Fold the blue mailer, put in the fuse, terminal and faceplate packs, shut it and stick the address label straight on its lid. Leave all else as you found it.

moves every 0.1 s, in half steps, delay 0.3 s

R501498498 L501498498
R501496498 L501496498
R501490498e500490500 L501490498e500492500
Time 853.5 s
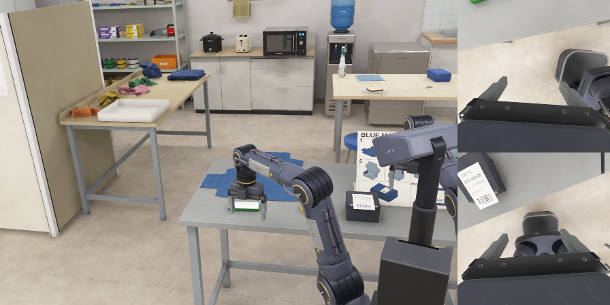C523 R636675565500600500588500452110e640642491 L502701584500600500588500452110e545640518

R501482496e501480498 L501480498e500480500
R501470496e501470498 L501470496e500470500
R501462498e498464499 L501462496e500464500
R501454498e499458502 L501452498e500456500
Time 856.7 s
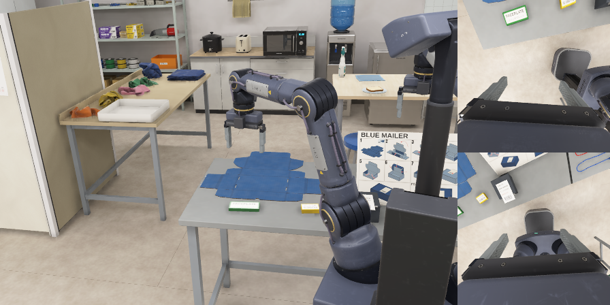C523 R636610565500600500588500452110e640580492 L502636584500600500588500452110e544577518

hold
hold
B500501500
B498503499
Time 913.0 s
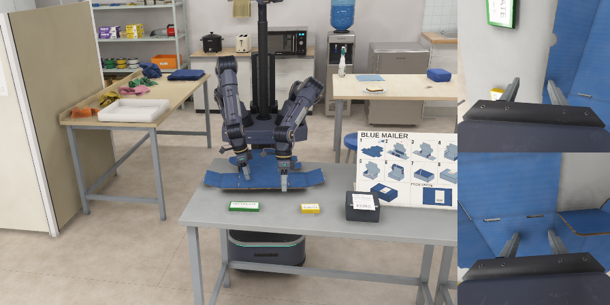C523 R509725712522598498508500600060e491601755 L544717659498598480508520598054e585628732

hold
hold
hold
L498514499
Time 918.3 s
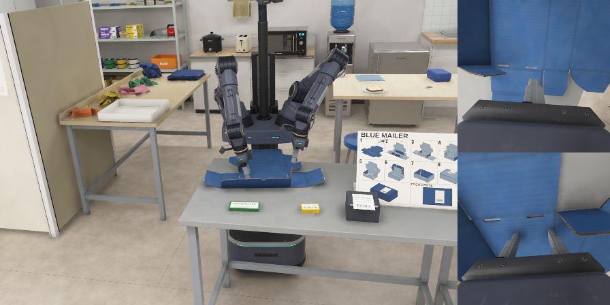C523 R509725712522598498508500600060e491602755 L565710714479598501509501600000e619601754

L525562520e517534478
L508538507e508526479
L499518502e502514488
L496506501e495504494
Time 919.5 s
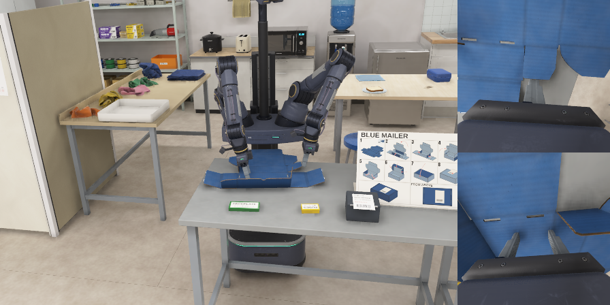C523 R509725712522598498508500600060e491602755 L576719725480598501509501600000e625602757

L433494507502500501500
L436508506
L439524507
L446536507
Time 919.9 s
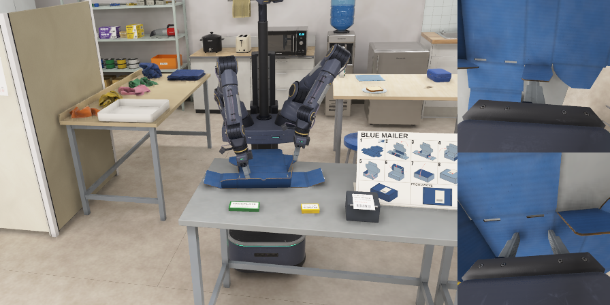C523 R509725712522598498508500600060e491602755 L565712726480598501509501600000e619597757

L455548505
L468550503
L482536503
hold
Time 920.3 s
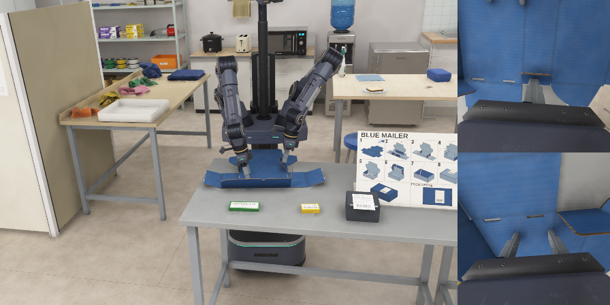C523 R509725712522598498508500600060e491602755 L552716727480598502509500600000e609600750

hold
hold
hold
L480472477499500502540
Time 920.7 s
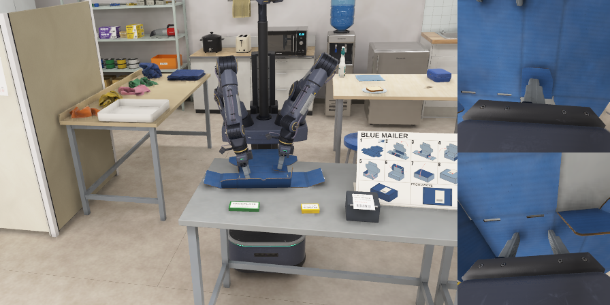C523 R509725712522598498508500600060e491602755 L548723727480598502509500600000e603604746

L463448449499500502540
L461454420501500504540
L470484405502500507540
L480516400500500506540
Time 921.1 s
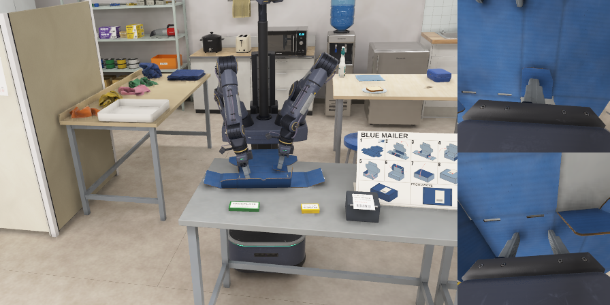C523 R509725712522598498508500600060e491602755 L547722726479598502509500600000e604604746

L485536412499500504540
L489538445499500504540
R500514500 L496530480499500502540
R502500501500502500500 L501520498498500499533
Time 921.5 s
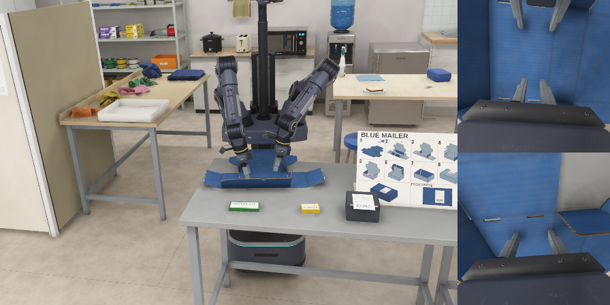C523 R509725712522598498508500600060e491602755 L540717708476597502509500600033e604611741

R501480498500502500460 L499518502498500499500
R487442481500502500460 L499516502
R465410463500502500460 L501516504
R445412438 L501522504
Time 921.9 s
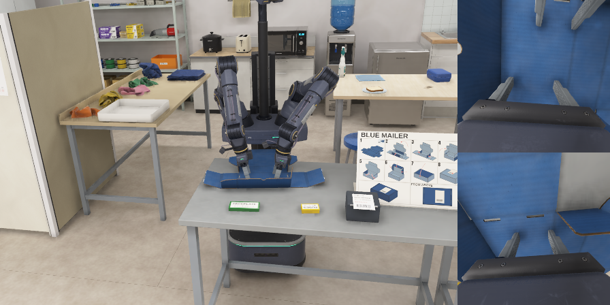C523 R510725712522598498508500600060e491601755 L539724701475597503509500600091e603618737

R434434420501500498460 L501526504
R429452410500500500460
R430462406500500500471
R437480398
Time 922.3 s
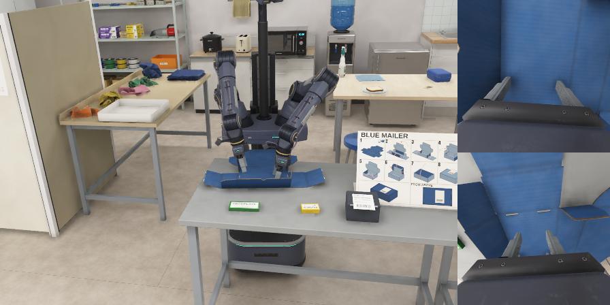C523 R504710705522598498510500600043e489596760 L539725700474597502509500600095e603619736

R441506397
R456552422
R470582460
R482568511497500495500
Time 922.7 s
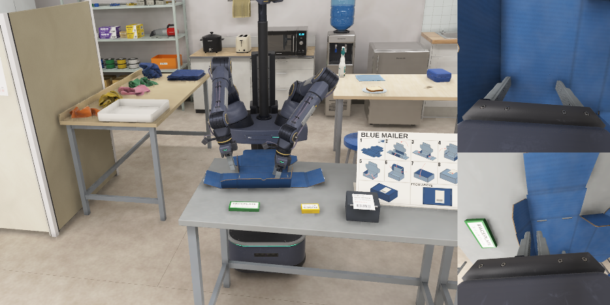C523 R490703685522597498509500600005e483604753 L539725700474597502509500600095e603619736

R488530555499500489500
R501500573497500489500
R516490574498500491500 L499526504
R536482561500500494500
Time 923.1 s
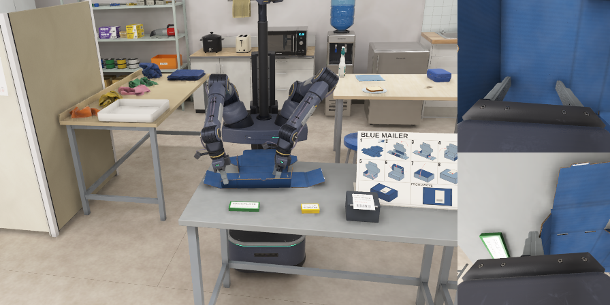C523 R483713675523597499509499600000e479619745 L539725700474597502509500600095e603619736

R553478547499500496500
R566482524
R571490507502500501500
R572502488502498507500
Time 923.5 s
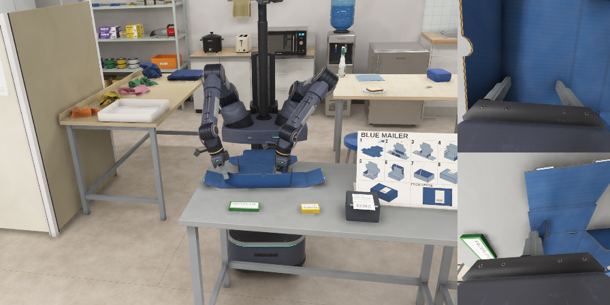C523 R484714689529596497510500600000e475608751 L539725700475597502509500600095e602619736

R566514474502498513500
R558524461502500515500
R543522461502500515540
R521486498501500511540
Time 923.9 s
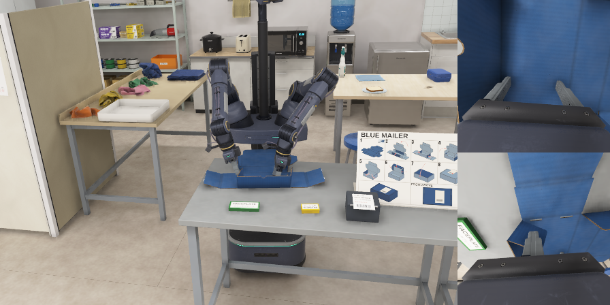C523 R499712692529596497509500600000e483604753 L539725700475597502509500600095e602619736

R502446542498500506540
R487426573491502502540
R479438585485502502540
R476448593480504504540
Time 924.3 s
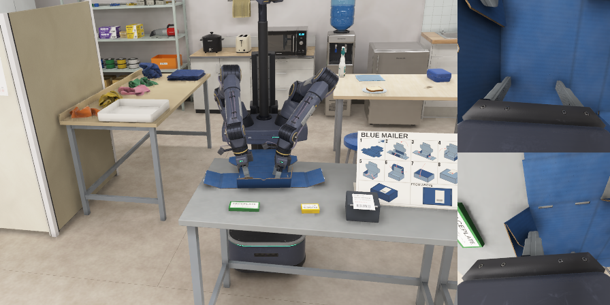C523 R508714687519598499509499600000e495609750 L539725700475597502509500600095e602619736

R476460595478504504540
R475474599480504504540
R474490603487504502540
R475512603493502502540
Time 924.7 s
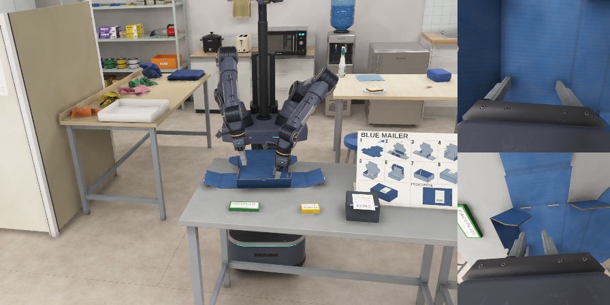C523 R505702700518598491510507599033e492590766 L539725700475597502509500600095e602619736

R479534592
R487568559
R493588525
R496568505
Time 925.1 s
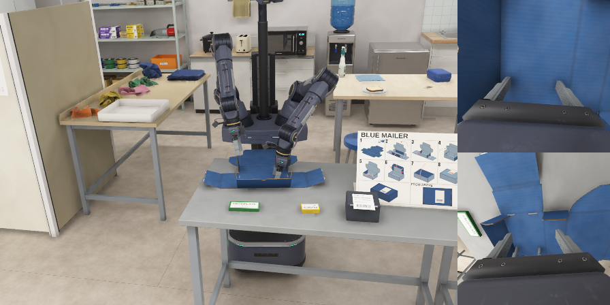C523 R500699723515596478513521597098e486579782 L539725700475597502509500600095e602619736

hold
hold
hold
R500500500
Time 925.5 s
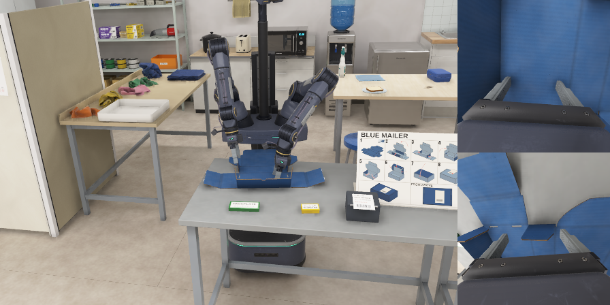C523 R498713731515596478513520597109e482584774 L539725700475597502509500600095e602619736

hold
hold
hold
R500500500
R501500498
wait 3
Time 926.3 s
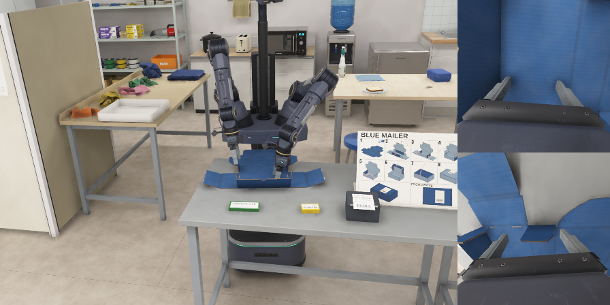C523 R498713731515596478513520597109e482585773 L539725700475597502509500600095e602619736

R498500499 L499526502
R497500495 L499526498 B497500500
R498500487 L498526491 B494500500
R499500483 L498526485 B491500500
R498500479 L497526480 B489500500
R497500474 L497526476 B487500500
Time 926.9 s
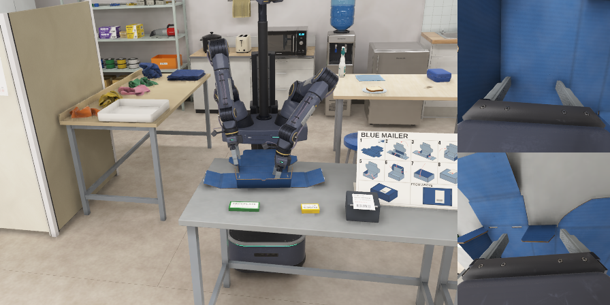C523 R498713730515596478513520597109e482585773 L539725700475597502509500600095e602619737

R496500470 L496526472 B486500500
R496500470 L496526470 B485500500
R497500468 L496526470 B484500500
R496500470 L496526470 B485500500
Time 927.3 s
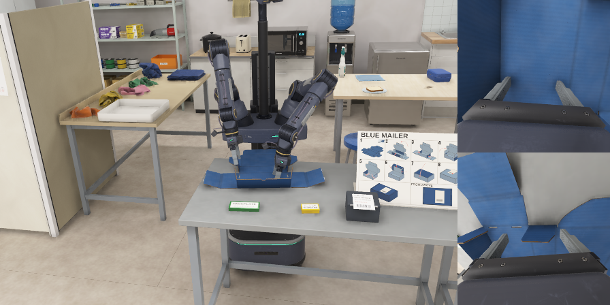C523 R498713730515596478513520597109e483586776 L539725700475597502509500600095e602622740

R496500472 L498526472 B486500500
R497500476 L497526476 B488500500
R497500480 L497526480 B490500500
R500500487 L498526487 B493500500
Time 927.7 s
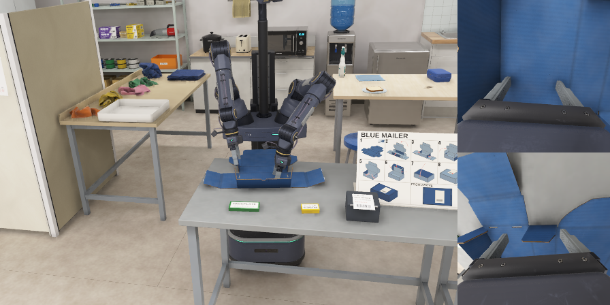C523 R498713730515596478513520597109e484588779 L539725700475597502509500600095e601625744

R498500491 L498526493 B496500500
R499500496 L499526498
hold
hold
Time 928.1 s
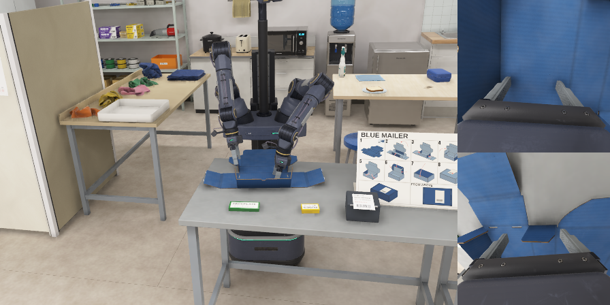C523 R498713730515596478513520597109e485589782 L539725700475597502509500600095e600628747

R497502491500498500500 L500514500500500500500
R493502481 L500524500
R494496479498498499500 L500528500
R498486485
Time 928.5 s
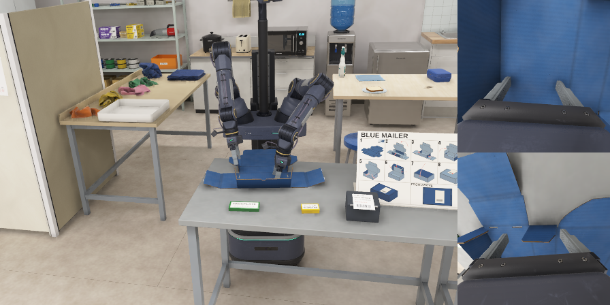C523 R498713730515596478513520597109e485589782 L539725700475597502509500600095e600628748

R498476479
R498468470
R496466463
R495468455
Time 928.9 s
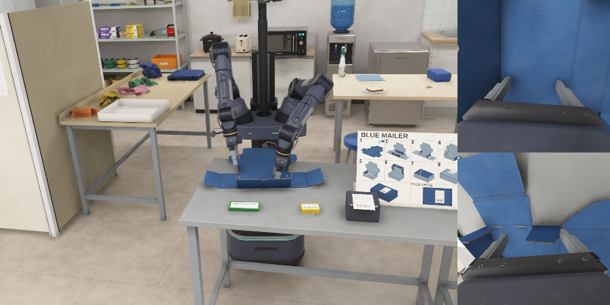C523 R497713727515596478511520597110e484590781 L539725700475597502509500600095e600628747

R495472446
R497478441
R496486436
R493496433
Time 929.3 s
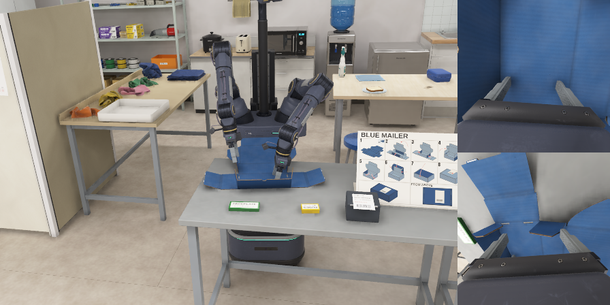C523 R496706720515597479511519597110e486589783 L539725699474597502508500600095e600628747

R494508436
R495516438496500501500
R497526455506498508500
R499530475512498514494
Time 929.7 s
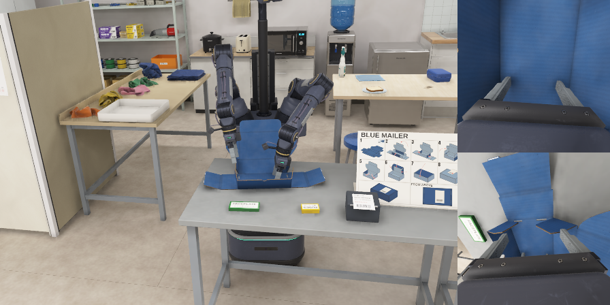C523 R495702709516597480511518598110e487592779 L539725699474597502507500600095e600628747

R501530490511498512500
R500530500505498506479
R500532508
R500532513500500500465
